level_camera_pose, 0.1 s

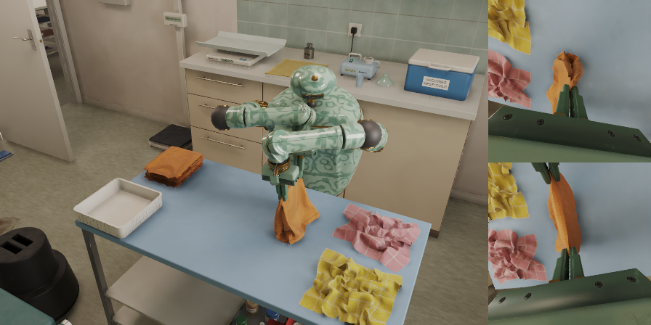R 177 826 1261, -4 96 -27, -88 9 46, 5. L 114 833 1137, 12 99 6, -88 8 46, 5. Base. Camera 1001, -1 52 85, 100 2 0
R544706565496596473412509546005 L529708534512599506412508546005 B500500500

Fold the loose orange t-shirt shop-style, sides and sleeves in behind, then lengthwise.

R540710568497596473412510547000 L524712537513599505412509547000
